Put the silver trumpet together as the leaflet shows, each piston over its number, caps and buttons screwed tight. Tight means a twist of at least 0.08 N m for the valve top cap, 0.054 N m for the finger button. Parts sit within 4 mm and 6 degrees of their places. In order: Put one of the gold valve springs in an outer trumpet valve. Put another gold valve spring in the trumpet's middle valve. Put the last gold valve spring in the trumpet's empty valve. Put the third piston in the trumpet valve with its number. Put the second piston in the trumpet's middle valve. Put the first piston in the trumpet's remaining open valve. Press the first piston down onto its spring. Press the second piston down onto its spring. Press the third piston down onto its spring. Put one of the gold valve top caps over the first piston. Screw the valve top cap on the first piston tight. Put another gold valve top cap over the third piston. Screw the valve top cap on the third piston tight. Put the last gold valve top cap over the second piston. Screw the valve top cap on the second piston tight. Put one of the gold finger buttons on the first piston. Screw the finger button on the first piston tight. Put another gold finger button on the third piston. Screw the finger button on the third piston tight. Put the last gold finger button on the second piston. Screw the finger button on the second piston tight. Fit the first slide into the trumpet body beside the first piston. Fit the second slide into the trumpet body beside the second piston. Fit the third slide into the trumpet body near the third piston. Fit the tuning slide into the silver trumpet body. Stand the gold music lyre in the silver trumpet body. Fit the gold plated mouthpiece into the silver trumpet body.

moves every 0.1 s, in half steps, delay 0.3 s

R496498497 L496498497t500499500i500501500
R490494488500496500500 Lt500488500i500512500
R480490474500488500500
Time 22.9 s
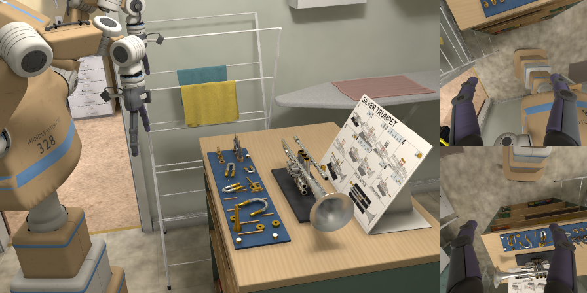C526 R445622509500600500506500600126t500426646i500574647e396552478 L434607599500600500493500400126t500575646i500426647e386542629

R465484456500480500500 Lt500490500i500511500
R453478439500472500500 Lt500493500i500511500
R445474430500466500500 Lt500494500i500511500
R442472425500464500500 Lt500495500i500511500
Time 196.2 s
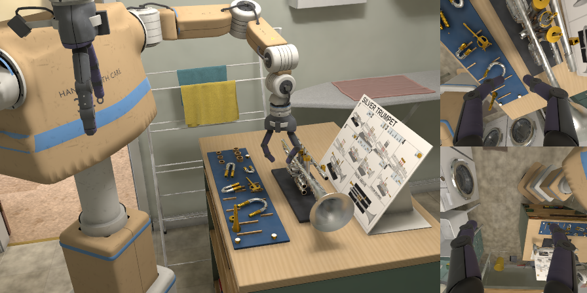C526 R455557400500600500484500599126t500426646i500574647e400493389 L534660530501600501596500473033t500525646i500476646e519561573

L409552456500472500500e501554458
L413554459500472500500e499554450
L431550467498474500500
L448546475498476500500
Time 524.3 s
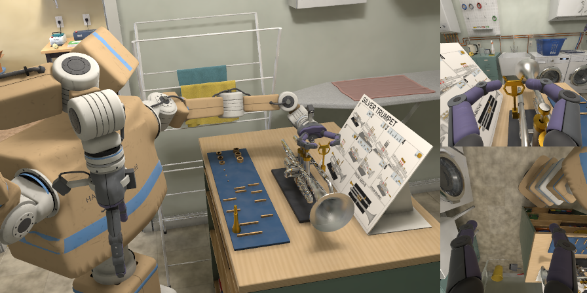C526 R455620400500600500484500599126t500426646i500574647e400556388 L575649538515500401401500485038t500527630i500473630e505634597

L434458501512518498500t500498499i500502499
L410472484514522498500t500499500i500501500
L401494468514522500500t500501499i500503499
L399514458512522500500t500499499i500506498
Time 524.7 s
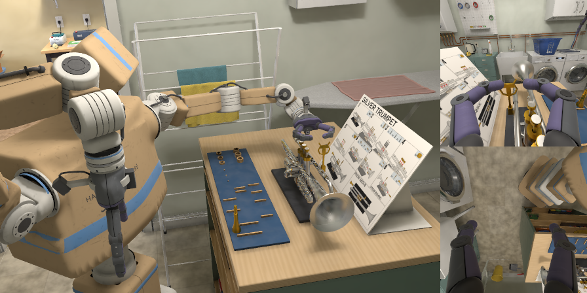C526 R455620400500600500484500599126t500426646i500574647e400556388 L565642541507506400400502493029t500523630i500477630e501629602

L395528452512522498500t500499500i500501500e462548519
L395536450512520498500t500500501i500499501e458548517
L393542446512520498500e462544513
L397548444510520498500e468538509
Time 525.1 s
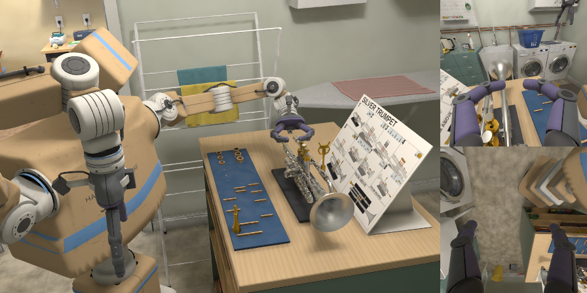C526 R455620400500600500484500599126t500426646i500574647e400556388 L547645533494514401400502507025t500522629i500481629e494636607

L403554444510520500500
L409560444510520500500
L417566445510518500500
L425572445510518498500
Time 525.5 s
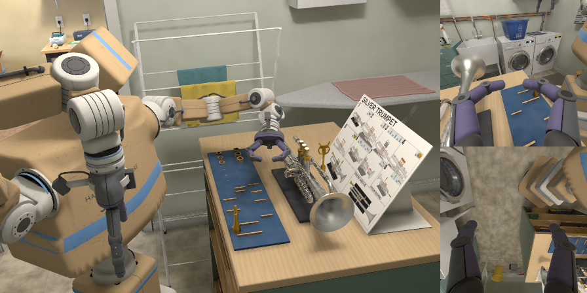C526 R454620400500600500484500599126t500426646i500574647e400556388 L525656522480522405402502521027t500523630i500479630e486645609

L443568453508514498500
L461558465506512500500
L478542478504508500500
L488526488
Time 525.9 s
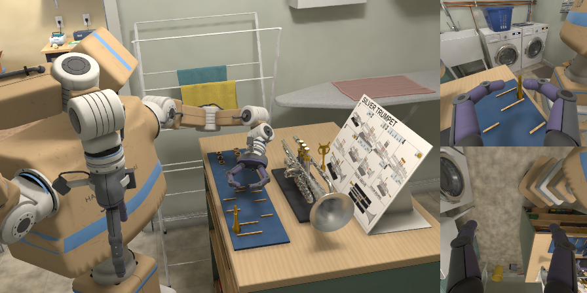C526 R454620400500600500484500599126t500426646i500574647e400556388 L510672510469529409406501533027t500523630i500479630e486653605

L494510494502500500500
L496502498502500500500
L498498498
hold
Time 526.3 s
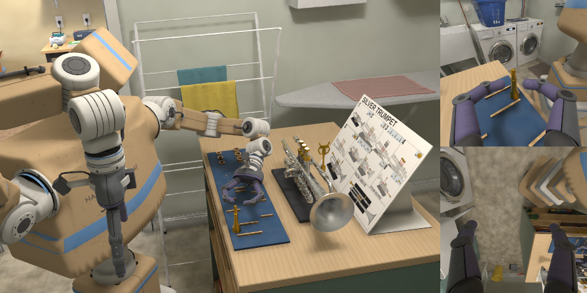C526 R454620400500600500484500599126t500426646i500574647e400556388 L507679507465530411407500536027t500523630i500479630e487655603

L498498500
hold
hold
hold
hold
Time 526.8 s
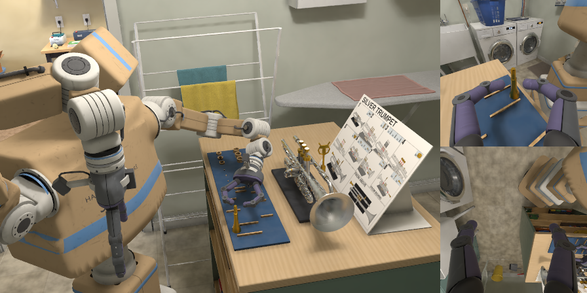C526 R455620400500600500484500599126t500426646i500574647e400556388 L507679507465531411407500536027t500523630i500479630e487655603

hold
L498498500
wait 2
L498498498
L494508490
L490518480
L490522478
L492522480
L490520482
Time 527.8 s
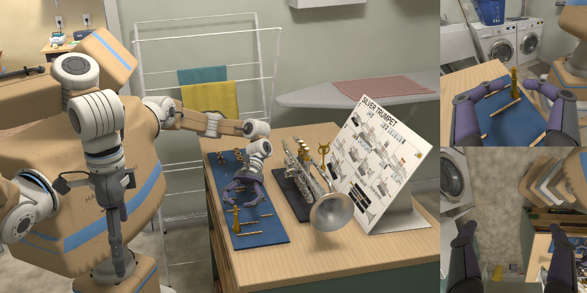C526 R454620400500600500484500599126t500426646i500574647e400556388 L507681506465531411407500536027t500523630i500479630e487657601

L492518486
L494514490
L494508492
L496502496
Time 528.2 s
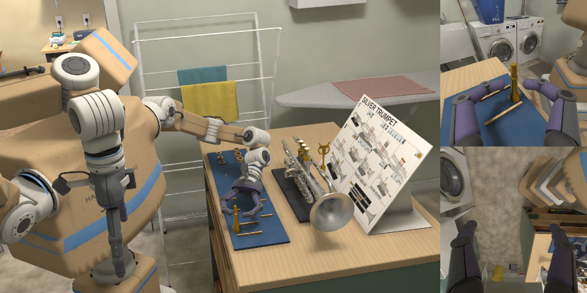C526 R455620400500600500484500599126t500426646i500574647e400556388 L505686502465530411407500536027t500523630i500479630e487660599

hold
hold
Lt500495500i500504500
hold
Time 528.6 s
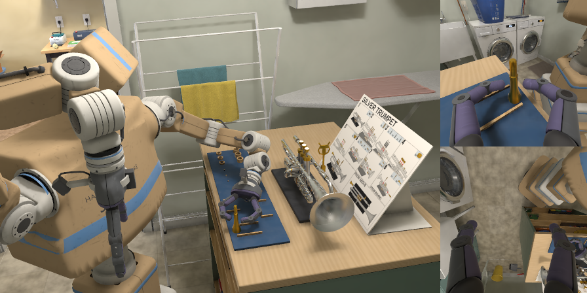C526 R454620400500600500484500599126t500426646i500574647e400556388 L505688501465531411407500536027t500523630i500479630e487661598

Lt500495500i500504500
L496498500500502500500t500497500i500504500
Lt500498500i500504500
Lt500498500i500504500
L498496498t500497500i500504500
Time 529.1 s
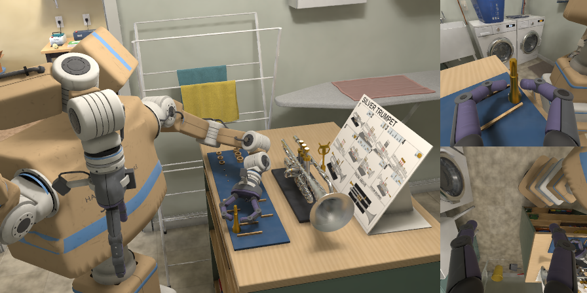C526 R454620400500600500484500599126t500426646i500574647e400556388 L505688501465531411407500536018t500517630i500483630e487661598

Lt500496500i500504500
Lt500501500i500500501
Lt500499498i500504497
Lt500496497i500509495
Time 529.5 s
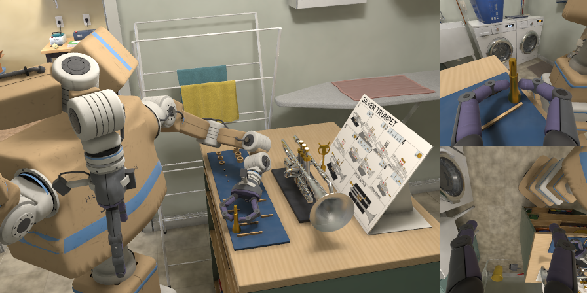C526 R454620400500600500484500599126t500426646i500574647e400556388 L505688501465531412407500537012t500515630i500487630e487661598

Lt500493496i500511493
Li500510495
Lt500492496i500510495
hold
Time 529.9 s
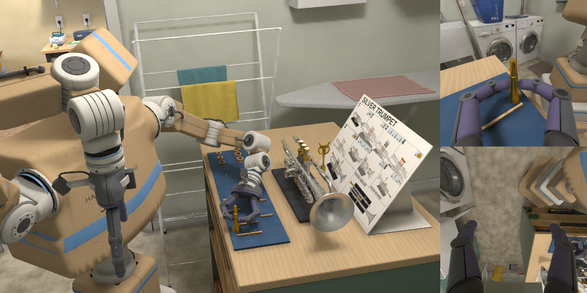C526 R455620400500600500484500599126t500426646i500574647e400556388 L505688501465531412407500537009t500514629i500489629e487661598

hold
L498488500t500490494i500516491
L498478500t500489493i500518489
L496468500502500498500t500488493
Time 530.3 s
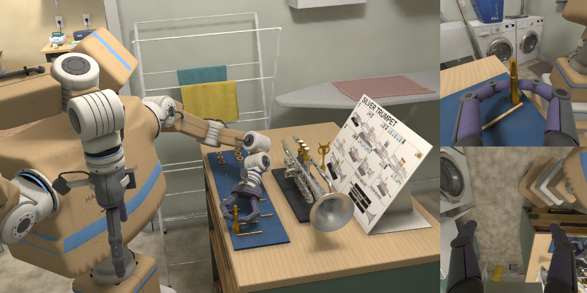C526 R454620400500600500484500599126t500426646i500574647e400556388 L505688501465531412407500537008t500513629i500489629e487661598

L494458502506498498500
L490446518518496498500
L489440540534494497500i500518489
L501446570544492495500e515404546
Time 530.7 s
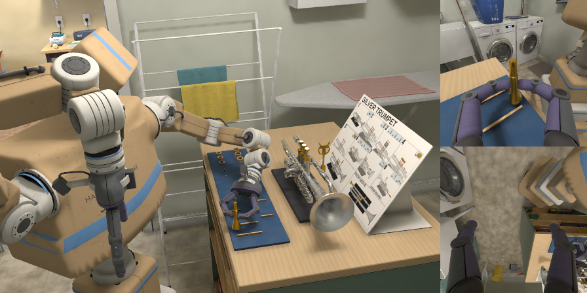C526 R455620400500600500484500599126t500426646i500574647e400556388 L505682501465533412407500537007t500513629i500489629e488659599

L518454594546490493500e509374552
L528462602544490495500e501372542
L534468603542490495500e494382528
L538472607540490493500e486382522
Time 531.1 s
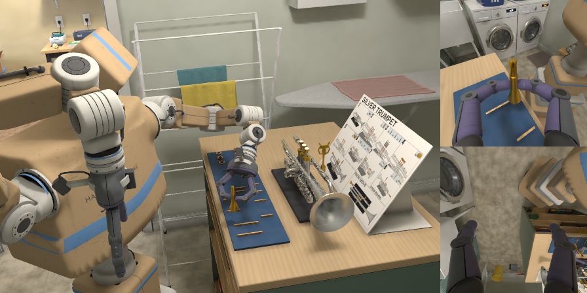C526 R454620400500600500484500599126t500426646i500574647e400556388 L506672515473559424405494529007t500513629i500489629e489639609

L538476605538490493500e476366512
L540480605538490493500e472358500
L544482609536488491500e474380488
L544484605536488491500e482396476
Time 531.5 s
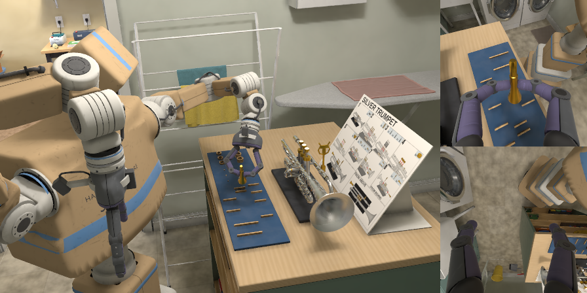C526 R455620400500600500484500599126t500426646i500574647e400556388 L514667535480578440403490521007t500513629i500489629e487614614

L546486603536488489500e490412470
L548490601536488489500e497430468
L550492603536488489500
L550492599536488487500
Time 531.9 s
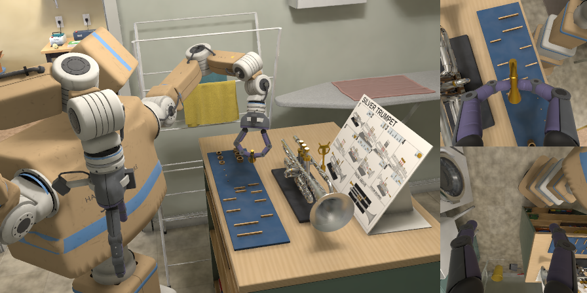C526 R454620400500600500484500599126t500426646i500574647e400556388 L525664561490593464401493508007t500513629i500489629e482591610

L554496603538486487500
L556500599538486485500
L558502595538486483500
L560508593538486483500
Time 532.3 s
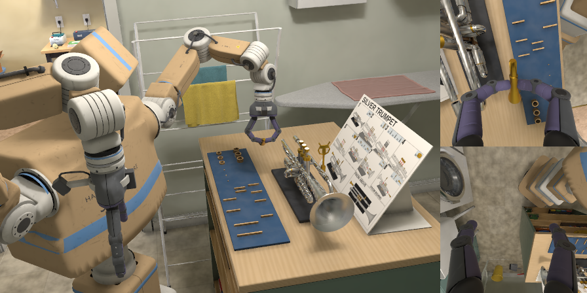C526 R455620400500600500484500599126t500426646i500574647e400556388 L536663581500599485400499499007t500513629i500489629e484581603

L561514585538486483500
L559520567536486481500
L551522543532488483500
L536522523524492488500
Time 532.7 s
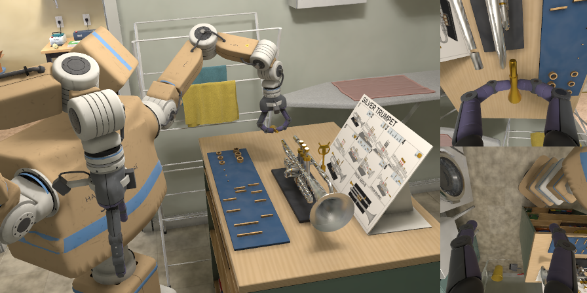C526 R454620400500600500484500599126t500426646i500574647e400556388 L551665604511598516402513489007t500513629i500489629e490580598

L520516508514496492500
L508508500508498494500
L502502500
hold
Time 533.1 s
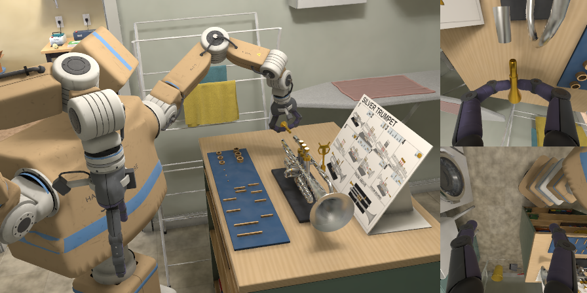C526 R455620400500600500484500599126t500426646i500574647e400556388 L559669611518593532404523486007t500513629i500489629e497583593

hold
hold
hold
hold
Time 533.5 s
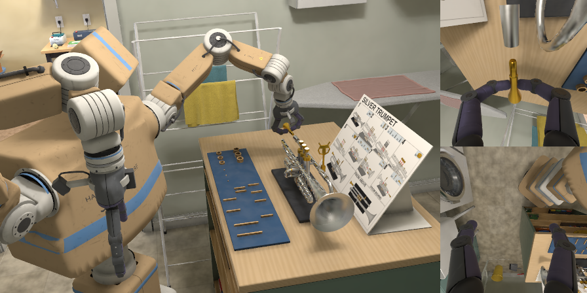C526 R455620400500600500484500599126t500426646i500574647e400556388 L561670611519592534404525486007t500513629i500489629e497583593

L498498492502498500500
L500498484504498500500
L500496482
L498496486
L498496490
L498496492
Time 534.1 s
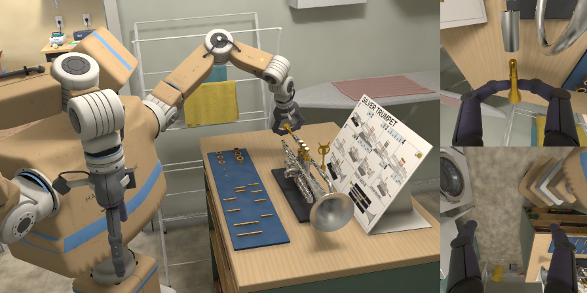C526 R455620400500600500484500599126t500426646i500574647e400556388 L561671609519591536404526485007t500513629i500489629e499583591

L498496490
L498496490
L498494490
L498496492
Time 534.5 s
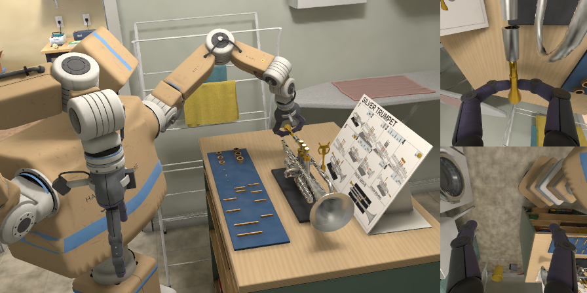C526 R454620400500600500484500599126t500426646i500574647e400556388 L561671607519591536404526485007t500513629i500489629e499583590

L498496494
hold
hold
hold
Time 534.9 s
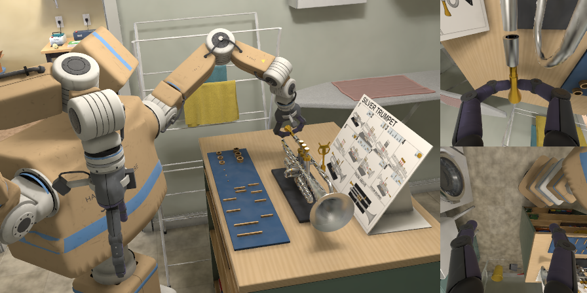C526 R455620400500600500484500599126t500426646i500574647e400556388 L561671605519591536404526485007t500513629i500489629e500583590

hold
hold
L498496490
L500496482
L500496480
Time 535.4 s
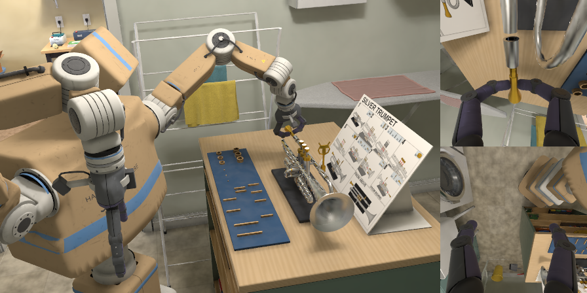C526 R455620400500600500484500599126t500426646i500574647e400556388 L561671605519591536404526485007t500513629i500489629e500582590

L500496484
L498496488
L498496490
hold
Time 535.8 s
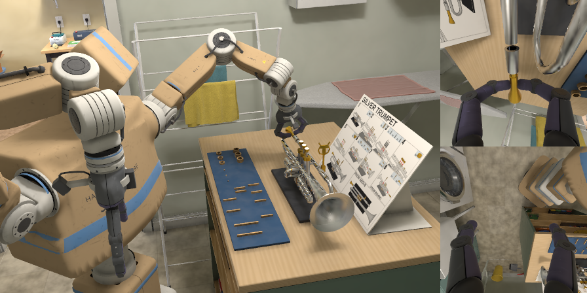C526 R455620400500600500484500599126t500426646i500574647e400556388 L562671602519591536404526485007t500513629i500489629e501582588

hold
hold
Lt500494497i500510495
Lt500499500i500501500
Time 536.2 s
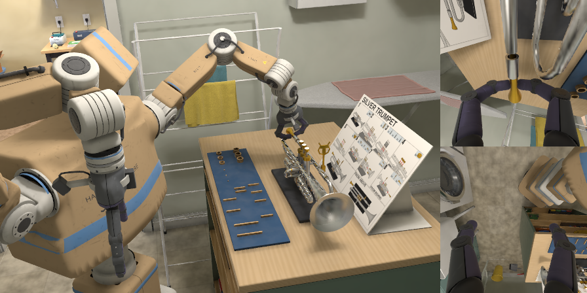C526 R455620400500600500484500599126t500426646i500574647e400556388 L562671600519591536404526485007t500513629i500489629e501582587

Lt500502500i500498500
Lt500504500i500497500
Lt500508501i500493500
Lt500507500i500492500
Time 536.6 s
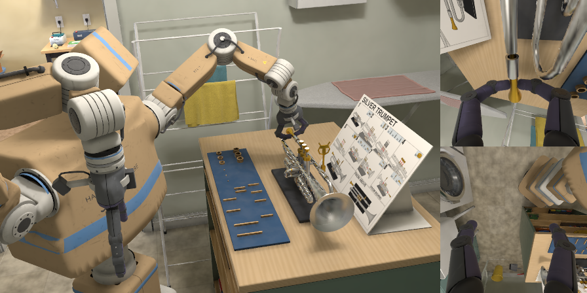C526 R454620400500600500484500599126t500426646i500574647e400556388 L562671600519591536404526485010t500514630i500488630e501582587

Lt500503500i500494500
Li500498500
hold
hold
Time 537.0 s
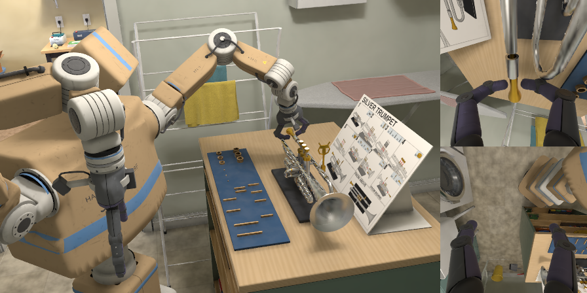C526 R455620400500600500484500599126t500426646i500574647e400556388 L562671600519591536404526485025t500522630i500480630e501582587

L496490500
L492482500
L488474502t500512502i500488501
L486466502500500502500t500516508i500481514
L478456494498508506500t500518513
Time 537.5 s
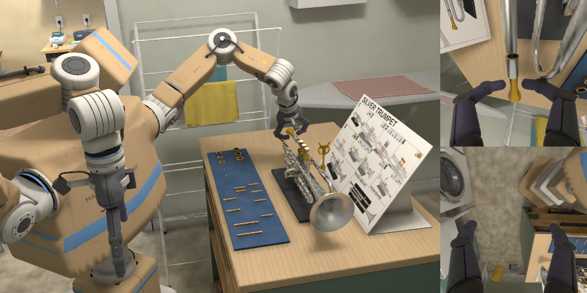C526 R455620400500600500484500599126t500426646i500574647e400556388 L562670600519591536404526485025t500521630i500480630e501581587

L462446481494520512500t500513511i500488510
L444440471490530518500i500494504
L425434463488538522500
L411436461488540522500
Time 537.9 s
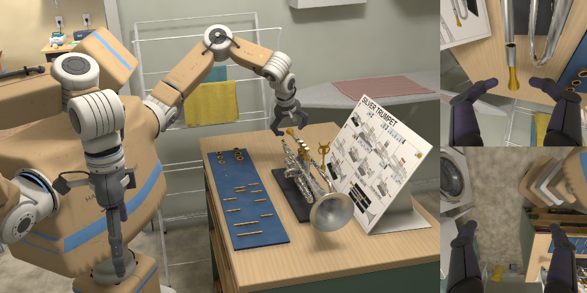C526 R455620400500600500484500599126t500426646i500574647e400556388 L558662600518592534403523489061t500539641i500461643e495576589

L405442462486540520500e432462511
L403448462484542520500e426462505
L403454460482544520500
L409468464482544518500
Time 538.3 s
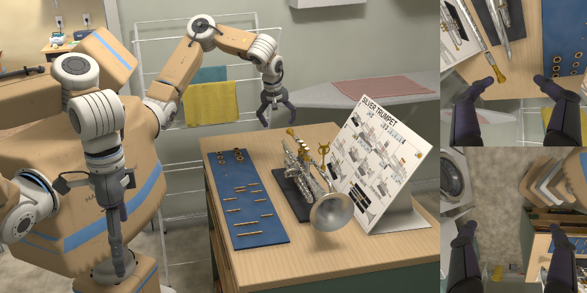C526 R454620400500600500484500599126t500426646i500574647e400556388 L540648591511597520402508519071t500544644i500457645e481569593

L424484471484542516500
L446498481486534512500
L468510487488524510500
L484512492492514506500
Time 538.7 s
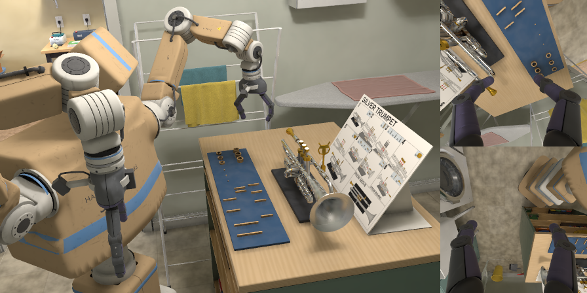C526 R454620400500600500484500599126t500426646i500574647e400556389 L521642583504600506413501549071t500544644i500457645e467566597

hold
L496500498
hold
hold
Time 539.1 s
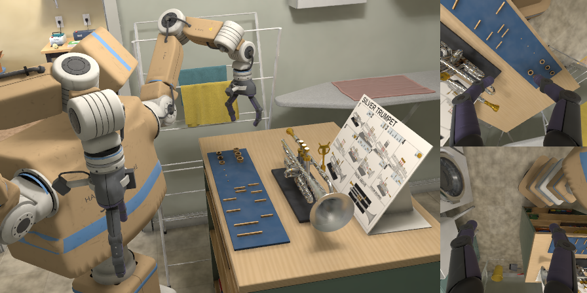C526 R455620400500600500484500599126t500426646i500574647e400556389 L517644581500600500419500559071t500544644i500457645e465568600

hold
hold
hold
hold
